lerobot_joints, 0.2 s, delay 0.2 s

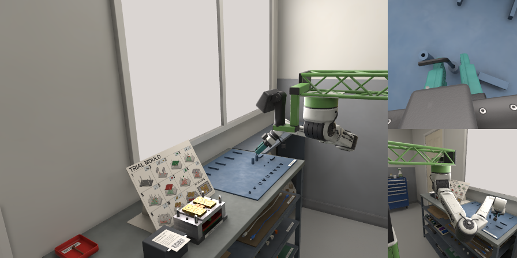R joints 107 65 -91 128 78 -60 -13, 746 -242 73, 61 35 -71, 50 -86 1, 24. Torso joints 392. Base. Camera -11 1384 717, 59 -77 -26, -80 -59 -6
{"j1.pos": 106.6, "j2.pos": 65.2, "j3.pos": -91.4, "j4.pos": 128.0, "j5.pos": 77.8, "j6.pos": -60.1, "j7.pos": -12.6, "grip.pos": 26, "t1.pos": 392.0, "forward.pos": 0.0, "left.pos": 0.0, "turn_left.pos": 0.0}

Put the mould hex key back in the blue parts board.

{"j1.pos": 106.5, "j2.pos": 65.2, "j3.pos": -91.4, "j4.pos": 127.8, "j5.pos": 78.2, "j6.pos": -60.1, "j7.pos": -13.1, "grip.pos": 0, "t1.pos": 392.0, "forward.pos": 0.0, "left.pos": 0.0, "turn_left.pos": 0.0}
